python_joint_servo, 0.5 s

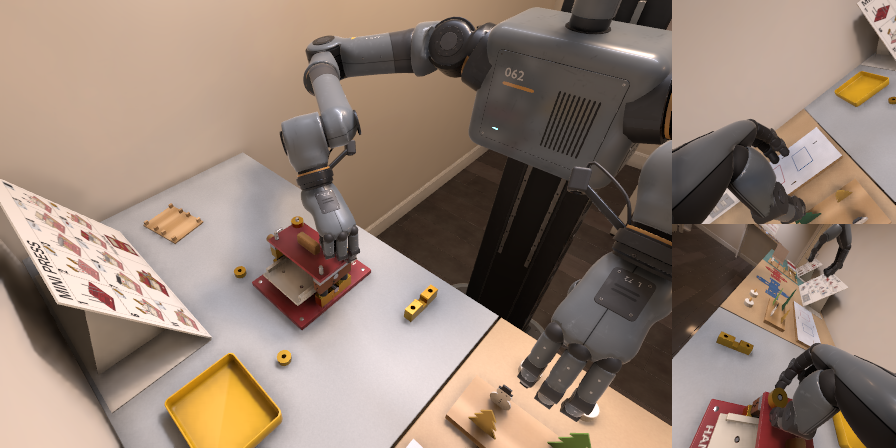R joints 33 75 -36 126 90 -58 -19, 491 -159 117, 0 0 -100, 34 94 0, 10, tips 16 27 123, 25 64 124, 6 44 72, -13 40 64. L joints 73 91 -59 114 -100 67 -134, 536 217 255, 0 -1 -100, -100 0 0, 58, tips 17 -10 124, 27 -84 125, 6 -84 124, -16 -85 121. Torso joints 669. Base. Camera 848 213 666, -50 -53 -68, -71 71 -3
right.servo_j([0.584, 1.303, -0.634, 2.201, 1.579, -1.006, -0.337])
right.gripper.move(0.010)
right.move_thumb(0.016, 0.027, 0.123)
right.move_index(0.025, 0.064, 0.124)
right.move_middle(0.006, 0.044, 0.072)
right.move_ring(-0.013, 0.040, 0.064)
left.servo_j([1.282, 1.594, -1.030, 1.996, -1.747, 1.166, -2.337])
left.gripper.move(0.058)
left.move_thumb(0.017, -0.010, 0.124)
left.move_index(0.027, -0.084, 0.125)
left.move_middle(0.006, -0.084, 0.124)
left.move_ring(-0.016, -0.085, 0.121)
torso.move(0.669)
base.move(0.000, 0.000, 0.000)

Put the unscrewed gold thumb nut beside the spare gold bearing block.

right.servo_j([0.640, 1.306, -0.614, 2.249, 1.553, -1.036, -0.188])
right.gripper.move(0.000)
right.move_thumb(0.017, 0.034, 0.122)
right.move_index(0.024, 0.058, 0.124)
right.move_middle(0.006, 0.044, 0.068)
right.move_ring(-0.013, 0.040, 0.059)
left.servo_j([1.282, 1.593, -1.030, 1.995, -1.747, 1.166, -2.338])
left.move_thumb(0.017, -0.009, 0.124)
left.move_middle(0.006, -0.083, 0.125)
left.move_ring(-0.016, -0.084, 0.121)
base.move(0.000, 0.000, -0.001)
